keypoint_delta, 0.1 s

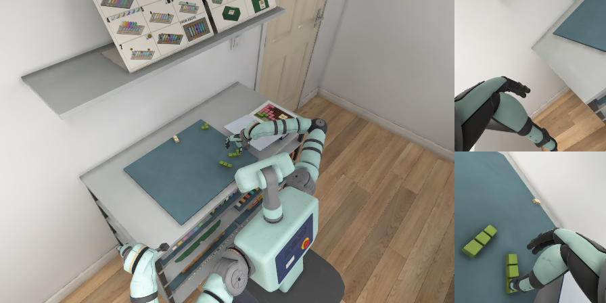R 66 1074 993, 0 100 0, -86 0 51, 58, tips 13 4 105, 18 74 106, 3 75 105. L -274 938 365, 0 100 0, 80 0 -61, 81, tips 13 10 103, 18 -89 104, 3 -90 105. Base. Camera 1134, 2 74 67, 100 -3 0

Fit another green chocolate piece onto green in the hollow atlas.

R501501501515499506486499491t500494500i499506500m500506500 L500500500
